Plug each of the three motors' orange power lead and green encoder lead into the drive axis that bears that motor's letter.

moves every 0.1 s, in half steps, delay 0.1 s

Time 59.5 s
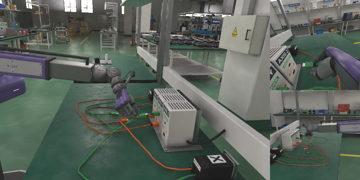C519 R506596449567572482474500403000t516539622i515567623m507533575r492530568l483531560e452561482

R485498609501498504500t501511496i502488498m500499496l501500498
R485500607501498504500r500499496
R491502607503496503500l500500499
R501504600503496503500i501489498m500500499
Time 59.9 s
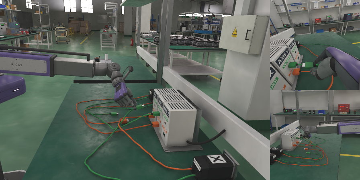C519 R503596473566574484477500403000t515539622i516565623m507532571r492529564l483531557e449559504

R518510578503496503500t501510496i501491498m500500499
R534514544501498504500t500507498i500494499m500500501l501500502
R541512517t500506498i500495499m500500503r499501501l501500504
R537508505m500501505r499501503l501500505
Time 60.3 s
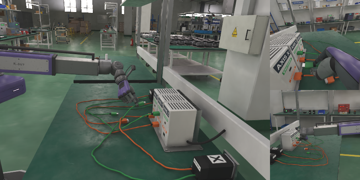C519 R509599485564575485478500403000t515538622i515565623m507532572r492529565l483531557e456561513

R532504503m500501505r499501503
R528504502r500500502l501500504
R521502500
R510500499
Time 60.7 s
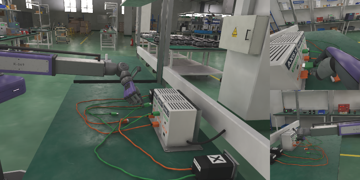C519 R514600485564575486478500402000t515538622i515565623m507533576r492530569l483531561e461562514

R502496499
hold
hold
hold
R503502497511498503500
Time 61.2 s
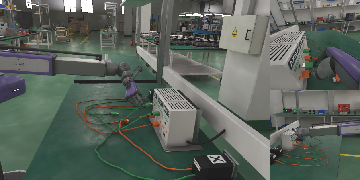C519 R515600485564575486478500402000t515538622i515565623m507533576r492529570l483531562e462562514

R509506495520496502500
R511506496515496502500
R510500497507498502500
R508498500502500501500
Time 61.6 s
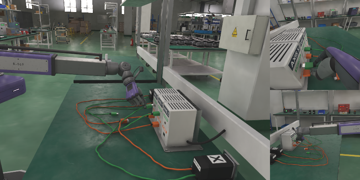C519 R517601485563577494480508402000t515538622i515565623m507533576r492529570l483531562e464560511

R508496500501502502500
R509494501500506506500
R509490501498510513500
R511488503499510517500
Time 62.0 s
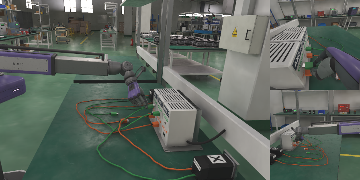C519 R519601486560579492477508403000t514538622i515566623m507533576r492529570l483531562e469559512

R514488504498506520500t502507498i501493499m500500501
R511492503498502515500t502508497m499500500r500500498
R509494503499500511500t502508497i501490498m500500498r500500497l501500499
Rt502509496i501489498m500499497r500500496l501500498
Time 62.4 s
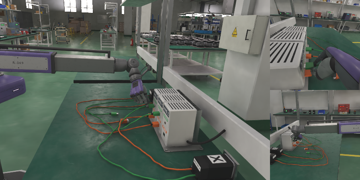C519 R521600486551585489472504404000t514540622i515567623m507533576r492529570l483531562e475556514

Rt503510497i502487498m500499496l501500497
Rt503509497i502486498m500499496r500500496
Rr499500496l500500498
Rm500499497
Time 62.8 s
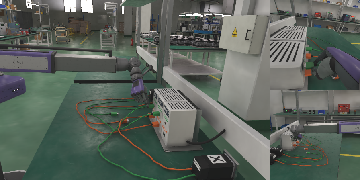C519 R521599486549586488472503404000t514541621i515568623m507533572r492529565l483530557e476556514

R507500502501496498500
R514500504501492498500
R517500507
R520500511
R520500511500496500500
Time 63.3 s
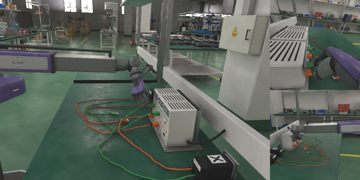C519 R522599487550586490474503403000t514542621i515569623m507532571r492529564l482530557e477556514

R521500513m500500499
R521502513
R522502510
hold
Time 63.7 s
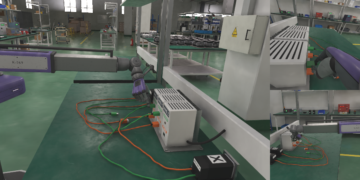C519 R523599488549587489474503403000t515546620i514575623m507533571r492529564l482530557e478556516

hold
R516502505
R510500505
R504500501
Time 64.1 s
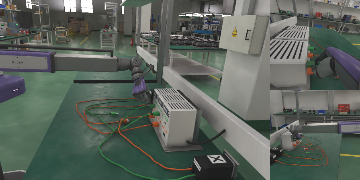C519 R523599488549587489474503404000t516547619i514575623m507533571r492529564l482530557e479556516

R500502494
R497502490
R493500490
R491500490
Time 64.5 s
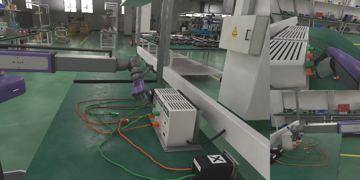C519 R522599487550586490475503403000t516544621i515570623m507533570r492529564l482530557e477556514

R491500492
hold
hold
R495498497
